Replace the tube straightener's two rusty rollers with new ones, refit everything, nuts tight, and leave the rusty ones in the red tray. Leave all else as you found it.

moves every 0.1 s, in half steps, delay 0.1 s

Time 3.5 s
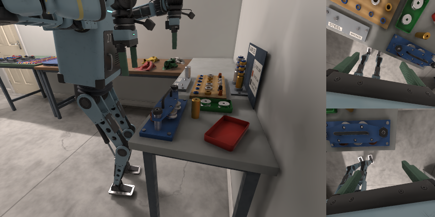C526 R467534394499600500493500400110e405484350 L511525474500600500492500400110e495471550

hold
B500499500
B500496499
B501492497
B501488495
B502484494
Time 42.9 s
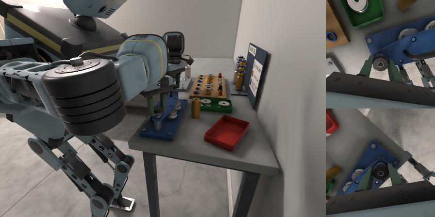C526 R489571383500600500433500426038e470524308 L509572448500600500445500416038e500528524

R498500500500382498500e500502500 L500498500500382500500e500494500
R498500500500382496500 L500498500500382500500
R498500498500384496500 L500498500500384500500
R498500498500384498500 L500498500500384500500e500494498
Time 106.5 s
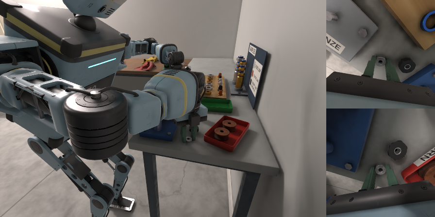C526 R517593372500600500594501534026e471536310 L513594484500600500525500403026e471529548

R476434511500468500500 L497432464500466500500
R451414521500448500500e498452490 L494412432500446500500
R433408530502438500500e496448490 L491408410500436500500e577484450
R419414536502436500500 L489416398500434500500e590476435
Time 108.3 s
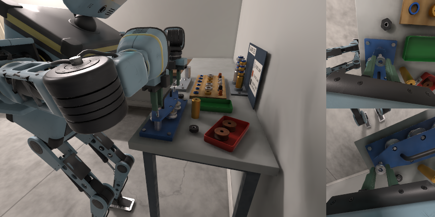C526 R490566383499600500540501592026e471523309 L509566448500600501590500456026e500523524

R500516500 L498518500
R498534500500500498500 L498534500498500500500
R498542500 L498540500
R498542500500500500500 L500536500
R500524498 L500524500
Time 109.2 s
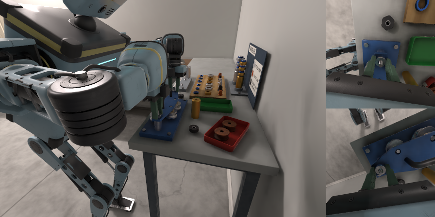C526 R489575383500600500540500592026e470528308 L509575448500600500590500456026e500527525

hold
hold
hold
R500500498 L500500500
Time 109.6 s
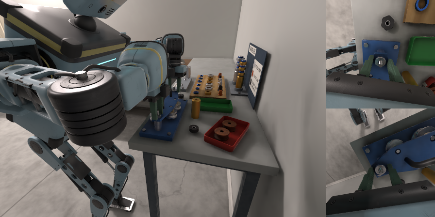C526 R489575383500600500540500592037e470528308 L509575448500600500590500456038e500527525

R500484498e500482500 L500486500
R506464500500496500516 L502470502500498500500
R526460503500486500500 L506460512500486500500e494474506
R552474503500474500500 L511468526500472500516
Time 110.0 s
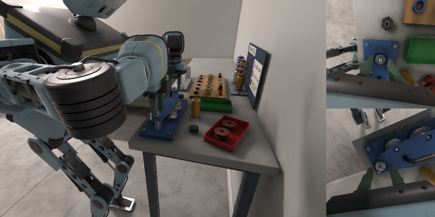C526 R492569383500600500535500594053e471524309 L509570449500600500592500460038e499524526

R582512504500460498500 L523506549500456500500
R604546507500452498500 L532546565500444500500
R608568507498450500500 L534572571500438500500
R602572505498452498500 L532576567500438500500
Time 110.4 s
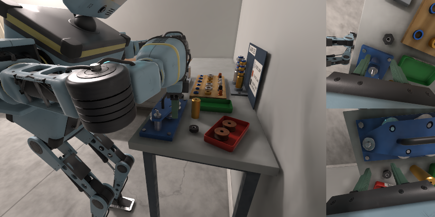C526 R512576385499600500503500600053e475528317 L515577462500600500600500498054e490527535

R574558502500464498500 L523558549500454500500
R546538501500476498500 L513536528500472498500
R522518501 L506518512500486498500
R508508500500496498500
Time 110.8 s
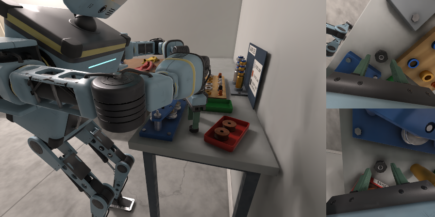C526 R523585386500600500483500599053e477532323 L519586469500600499597500523054e485530539

R502502500
hold
hold
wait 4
R500516498e500500500 L500514500
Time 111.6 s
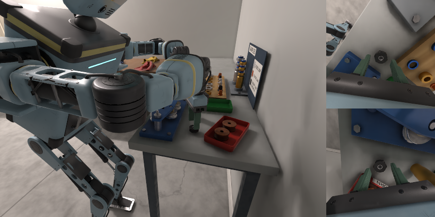C526 R524585386500600500483500599053e477532323 L519586469501600500597499523054e485530539

R502532496500502500500 L500530502502500502500
R502540496 L500538502
R500536498 L500536500
R500522500 L500522500
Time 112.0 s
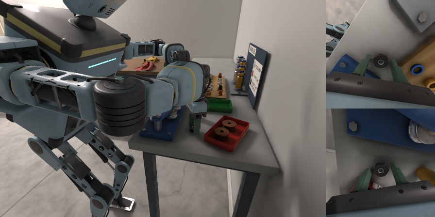C526 R524593385500600500484500599053e477535323 L519593469500600500597500523054e486532539

hold
hold
R500500502500500500474 L500500500500498500474
hold
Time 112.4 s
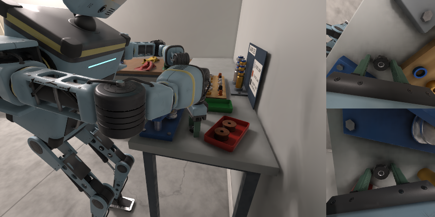C526 R524593385500600500484500599044e477536323 L519594469500600500597500524052e486532539

L500500500500500500500
hold
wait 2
R498480500500498500500 L500482500
R494458500500492500500 L500464500500494500500
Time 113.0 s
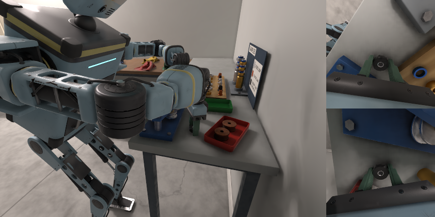C526 R524593385500600500484500599038e477535323 L519594469500600500597500524038e486532539

R472430499500482500500 L500448498500460500500
R444414496500472500500 L498440494500424500500e504480498
R420408496502466500500 L492438488500404500500e508478494
R402418497502464502500e479456457 L491440480500398500500e516480488
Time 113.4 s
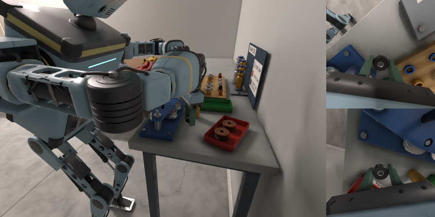C526 R515577385501600500468500595038e475527317 L519582469500600500581500559038e486528538

R396434497500464502500 L487446472500398502500e521482483
R398448497500466502500 L485450468500398502500
R422472496500476502500 L483458464502402500500
R450494497500484500500 L481464459502404500500
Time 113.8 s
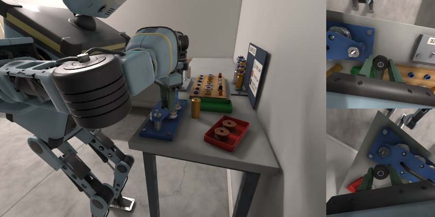C526 R494564384501600501445500584038e471521309 L516571462500600500518500598038e492524534

R474504499500492502500 L479472455500404500500
L479476451500404500500e531478467
L479486453500412500500
L483496462500424500500
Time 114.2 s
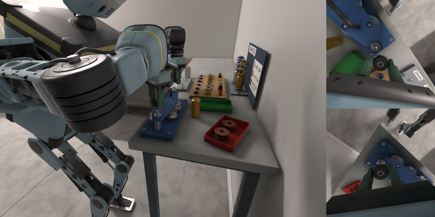C526 R489565383500600500441500581037e470522309 L511565452500600501449499586038e498521526

L487502474498448502500
L494502490498476502500
L498500498500494500500
L500500500
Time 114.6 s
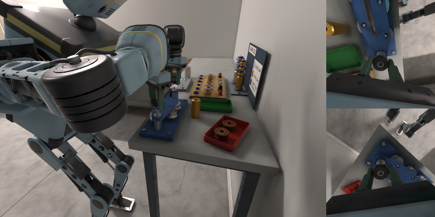C526 R489564383500600500441500581037e470522309 L509565448499600500425499566038e500521524

hold
R500508500500490500500 L500508502500494500500
R498522502500476498500 L500520504500482500500
R498532502500468498500 L500530502500474500500
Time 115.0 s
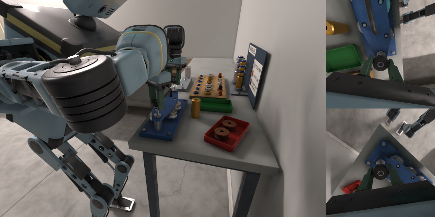C526 R489566383500600500437500577038e470524309 L509566448500600500422500563038e500521524

R500534500500466500500 L500534500500472498500
R500526498498474500500 L500526500500478498500
R500512500498488500500
R500504500500496500500
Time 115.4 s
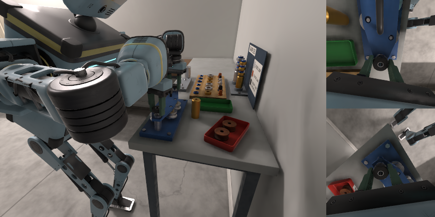C526 R489571384500600500423500563038e470527309 L509571448500600500413500549038e500524525

hold
hold
R500504500500544500500e498494496 L500504500500546500500
R500504500500594500500 L500504500500594500500
R500504500500614502500 L500504502500614500500
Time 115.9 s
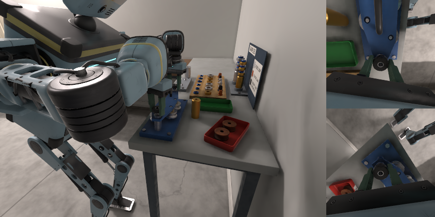C526 R489571384501600500438500579037e470526309 L509572448500600500426500568038e500524525

R500504500502616502500e500498500 L500504502500618500500e498500500
R500504500502618502500 L500504502500618500500
R500504500502618502500 L500504502500618500500
R500504498502618502500e498494498 L500504502500618500500
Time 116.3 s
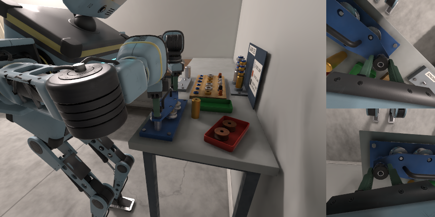C526 R489571384501600499520501598037e471525309 L509572448500600500504500600038e500525525

R500504498504618502500 L500504502500618500500
R500504498504618502500 L500504502500616500500e500502498
R500504498502618502500e498496498 L500504502502618500500
R500504498502618502500 L500504502500618500500
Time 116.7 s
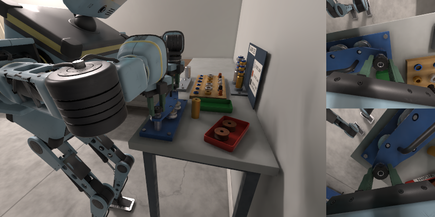C526 R489571384500600500582500558037e471524309 L509572448500600500571500570038e500525525

R500504498502618502500 L500504502500618500500
R500504498502618502500 L500504502502618498500
R498504498502616502500e498494498 L500504502500616498500e498500502
R498504498502616502500 L500504502500616500500
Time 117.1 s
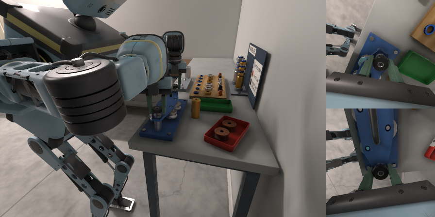C526 R489571384501600500594499465037e470523309 L509572448500600500598500480038e500526525

R498504498502618504500 L500504502500618498500
R498504498502618504500e498492498 L500504502500618498500
R498504498504618504500 L500504502500618500500
R498504500504618504500 L500504502500618500500e500502498
